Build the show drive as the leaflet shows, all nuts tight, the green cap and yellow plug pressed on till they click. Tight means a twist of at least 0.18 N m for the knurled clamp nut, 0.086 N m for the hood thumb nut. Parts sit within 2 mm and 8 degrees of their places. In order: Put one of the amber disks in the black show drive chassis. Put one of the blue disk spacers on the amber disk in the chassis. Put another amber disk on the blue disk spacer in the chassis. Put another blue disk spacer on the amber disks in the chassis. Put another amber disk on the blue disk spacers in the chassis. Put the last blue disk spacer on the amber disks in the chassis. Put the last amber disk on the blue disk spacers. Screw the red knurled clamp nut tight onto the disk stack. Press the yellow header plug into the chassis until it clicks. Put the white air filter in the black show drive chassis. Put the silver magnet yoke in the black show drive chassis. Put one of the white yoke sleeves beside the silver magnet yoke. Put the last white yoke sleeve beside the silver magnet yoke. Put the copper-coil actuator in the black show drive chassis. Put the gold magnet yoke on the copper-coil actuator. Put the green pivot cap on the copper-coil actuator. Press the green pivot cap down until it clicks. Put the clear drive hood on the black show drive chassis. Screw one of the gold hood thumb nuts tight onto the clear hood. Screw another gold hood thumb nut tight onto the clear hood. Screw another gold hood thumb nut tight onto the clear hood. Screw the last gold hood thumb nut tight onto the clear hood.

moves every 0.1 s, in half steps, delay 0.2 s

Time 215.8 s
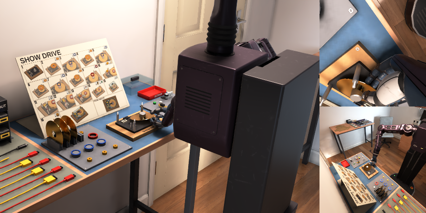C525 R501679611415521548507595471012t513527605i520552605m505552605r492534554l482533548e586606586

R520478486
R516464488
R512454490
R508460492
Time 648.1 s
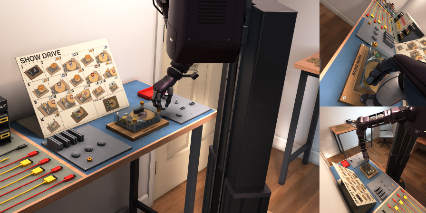C525 R510672620498600500413498450021t513521605i519552604m505558605r492533555l482533550e508568626

R506518482500572496500i502514503
R504518482500572496500m500499503
R502518482498572494500i502515503
R498520482498572494500i503515502m500497502
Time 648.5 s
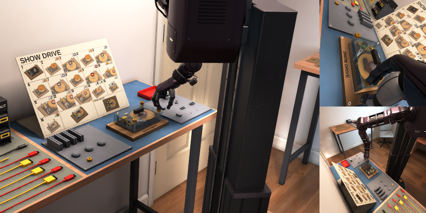C525 R511672618497600500400497497022t513521605i519553605m505560605r492533555l482533550e510569626

R498520482498568494500m500496501
R500520486496544496500i503514501m500495501
Ri502513501m500494501
R502520492496504494500i502512501m500493501
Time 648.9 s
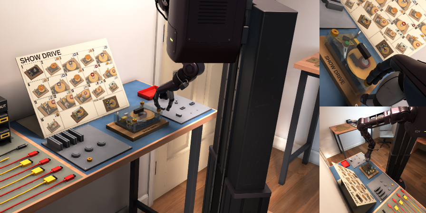C525 R511672616498600502410497544024t513521605i520556606m505561606r492533555l482533550e510570625

R504520492m500492501
Ri501509500m500492500
R504516492i501508501m500492500
R508508490i499493499m500493500
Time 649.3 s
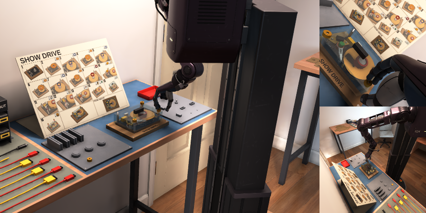C525 R510672616497600502414497551028t513521605i521565607m505560606r492533555l482533550e510571625

R508498490496498494500i498489499m500493501
R508492490496490496500
R508490496498462496500m500492499
R506492510500424498500m500501500
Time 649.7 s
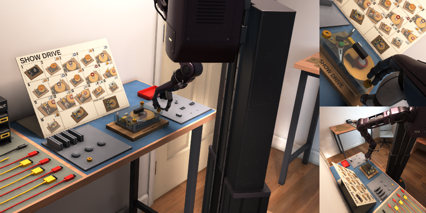C525 R510672615499600501413499549023t513521605i520560606m505555606r492533555l482533550e510570626

R504498518500394498500i500499500m500505500
R500500520500384498500
R496500518500382500500
R492500514498382500500
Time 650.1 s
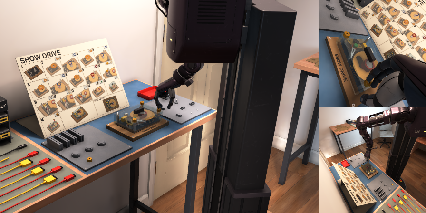C525 R512671618500600500400500496022t513522605i520557606m505555606r492533555l482533550e509566626

R492502510500406498500
R496504504500452498500
R498508498
R500512494
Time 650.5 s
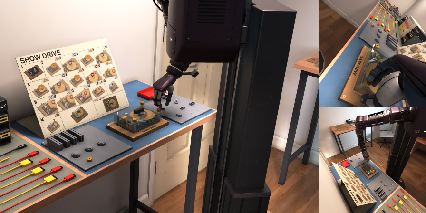C525 R511671621500600501427500432022t513522605i520557606m505557606r492533555l482533550e507565626

R500514494
R500518496500506500500m500501500
R502520494500520498500m500502500
R506518494500540498500i501503501
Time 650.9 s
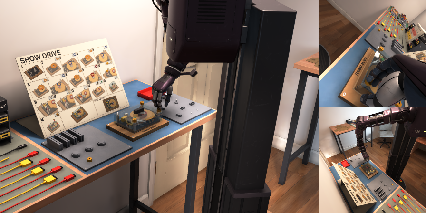C525 R510672621499600500428499431021t513522605i520555605m505555605r492533555l482533550e508567626

R508518492502556498500m500504501
R508518490502562498500i501505502e508516496
R508518486502562496500m500504502e506516496
R506518486500562496500i501507503e502520494
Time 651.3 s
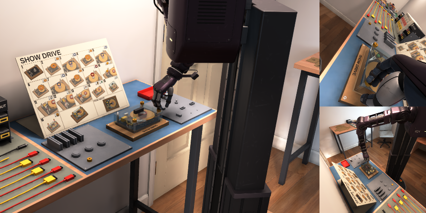C525 R511673620498600499414498449020t513522605i520553604m505555604r492533555l482533550e509567626

R506516484500562496500e508518496
R504518484500562496500i501510503e510518496
R504518484500562496500i501512503m501502503e510518496
R502518482498562496500i502513503e504522494
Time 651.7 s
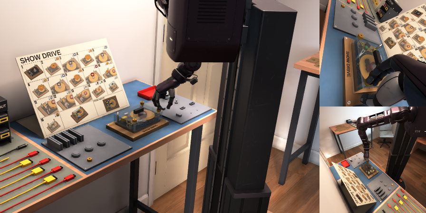C525 R511672618498600500401498489020t513522605i519551604m505557604r492533555l482533550e510568626

R500518482498562496500i502514503
R498518482498562496500i502514502m500499502
R498518484498550496500i502515502m500498502
R500518488496528496500i503515502m500497502
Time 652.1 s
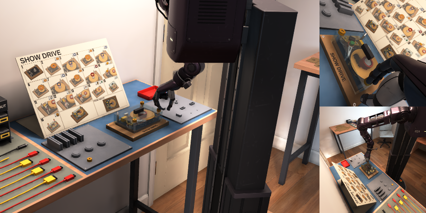C525 R511672616498600501407498535022t513522605i519552605m506560605r492533555l482533550e510570625

Ri503514502m500496502
Ri502514502m500495502
Ri502513502m500494502
Rm500494501
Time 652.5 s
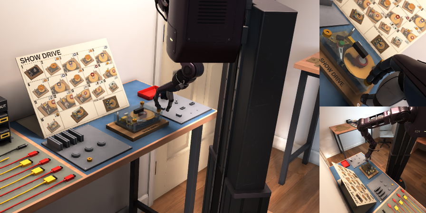C525 R511672616498600502414497551025t513522605i520558606m505560606r492533555l482533550e510571625

R502512492m500493501
R502506492496500494500i501510501
R502498492498494494500m500492500
R504492492498480496500i499493499
R506492500498444498500i499489499m500495499
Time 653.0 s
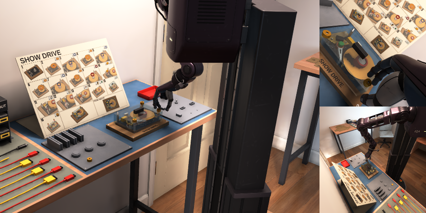C525 R511672616499600501413499549028t513522605i521568607m505557607r492533555l482533550e510570625

R504494512498406498500i499490499m500502499
R502498520500384498500i499495499m500504499
R500500520500380498500
R494500516500382500500
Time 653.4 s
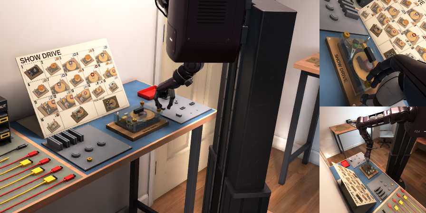C525 R511671617500600500400500507022t513521605i520558606m505554606r492533555l482533550e510568626

R492500514500390500500m500501500
R494502508500426498500
R496506500
R498512494
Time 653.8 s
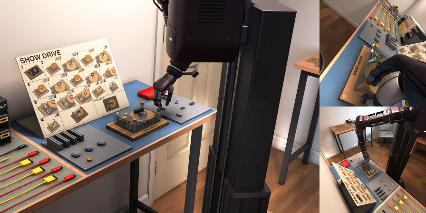C525 R510671621499600500425500434022t513522605i520557605m505557605r492533555l482533550e508565626

R500514494
R500516496500504500500
R502518496500510500500
R504518494500530500500i501502501m500502501
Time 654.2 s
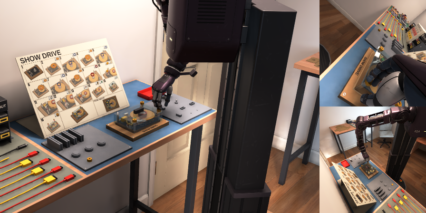C525 R510672621500600500428500430021t513522605i519556605m505556605r492533555l482533550e508566626

R506518492500550498500m500503501
R508518490500560498500i501504502
R508518488502562498500i501506502m500504502
R508518486502562496500
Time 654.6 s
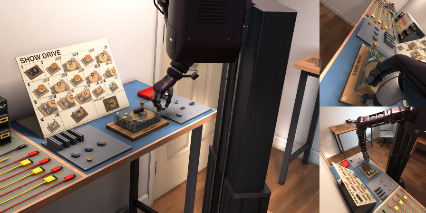C525 R510672620498600499414498449020t513522605i520553604m505555604r492533555l482533550e509567626

R506516486500562496500i501508503
R506516484500562496500i501510503
R504518484500562496500i501511503m501502503
R502518484498562496500i502512503
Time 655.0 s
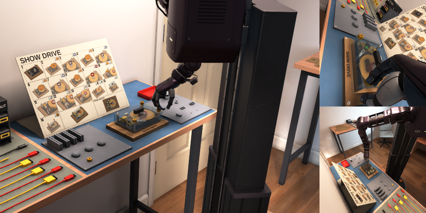C525 R511672618498600500401498488021t513522605i519552604m505558604r492533555l482533550e510568626

R502518482498564496500i502513503m501500503
R500518482498564496500i502514503e498526492
R498518482498558496500i502515502m500498502e496526492
R498500502500490500500t500501500i502514502m500496502e502500500
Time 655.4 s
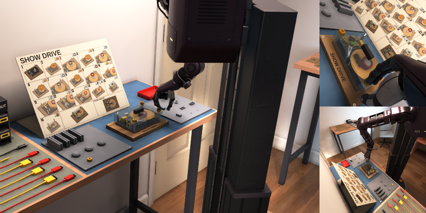C525 R511672616498600502407497536023t513522605i519553605m506561605r492533555l482533550e511570626

Ri502514502m500495502e506494502
Ri501503501m500495501
Ri499493499m499497500
R502504494i499490498
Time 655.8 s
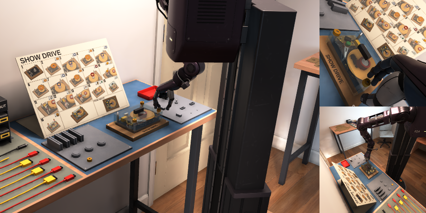C525 R511672617497600502405496531027t513522605i521567607m506557607r492533555l482533550e511570626

Rt500499499m500498499
R502502496t500499500m500498499
R502500496m500498499
R502496496500494498500m500498499
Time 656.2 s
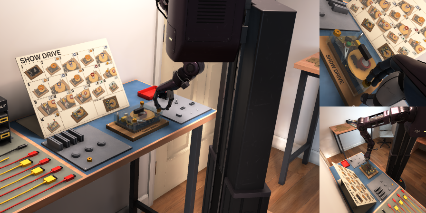C525 R511672617497600502405497531022t513522604i520557605m505557606r492533555l482533550e511569626

R502494496500480498500m500499499
R500496502498442494500m500501499
R500500508498406492500m500502500
R500500514500386494500
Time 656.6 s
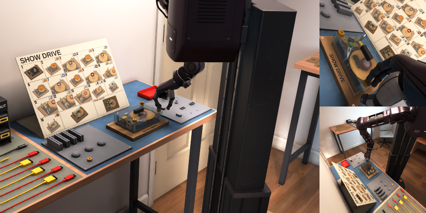C525 R511671617498600501401498515022t513521605i520557605m505555605r492533555l482533550e511568626

R498500514500382496500
R494498512500382498500
R490500510500388500500
R492504506500428500500
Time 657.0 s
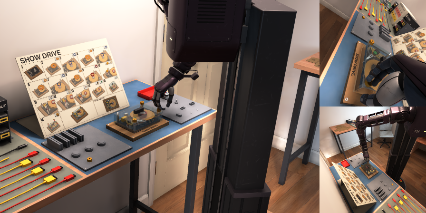C525 R511672620501600501415501447023t513521605i520557605m505557605r492533555l482533550e509565626

R496506500500470498500
R500510496
R502514496
R502518496500506500500
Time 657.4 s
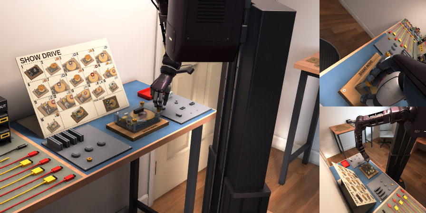C525 R510672621501600501445501416022t513521605i520556605m505556605r492533555l482533550e507565626

R504520496500512500500i500501501m500502501
R506520494500530498500i500502502
R508518494502548498500i500503502m501504502
R510518492502560498500i500505502
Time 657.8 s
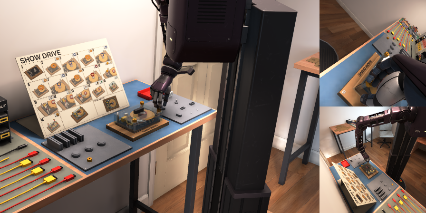C525 R510672621500600500441500419020t513521605i520554604m505554604r492533555l482533550e507566626

R510518490502564498500m501505502
R510518488502564496500i500507503
R510518486500564496500i500508503
R508518486500562496500i501510503m501503503
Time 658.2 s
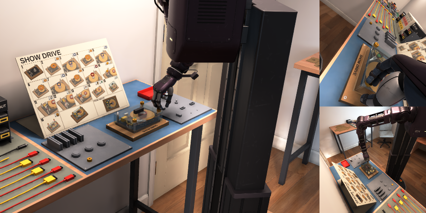C525 R511672620499600500414500448020t513521605i519552604m505557604r492533555l482533550e509567626

R508520484500562496500i501511503
R506520484500562496500i502512503
R506520482500562496500i502514503m500501503
R504520482498562496500i503515503
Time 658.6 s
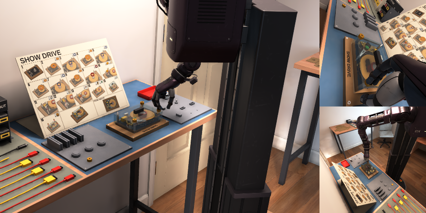C525 R511672618499600501401499488021t513521605i518551604m506559605r492533555l482533550e511567626

R504520482498560496500i503516503m500499503
R504520486498540494500i504517502m500498502
Ri504517502m499496502
R504522492496504494500
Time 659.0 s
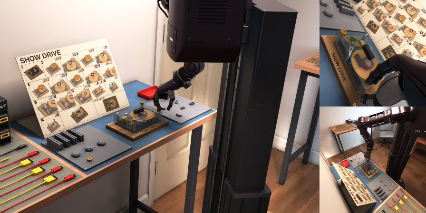C525 R511672616499600501404498528023t513521605i519553605m506561606r492533555l482533550e512569626

Ri503515501m499494501
Ri503515501m499493501
R504514492i503515501
R504502492m500492501
R504482494m500492501
